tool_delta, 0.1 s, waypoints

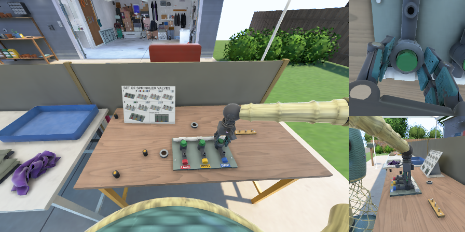R 287 590 442, 1 100 0, -99 1 16, 51. Base. Head 0 41. Camera 667, 0 65 76, 100 0 0

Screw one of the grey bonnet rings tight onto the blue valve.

R500500500500500502492 B500500500
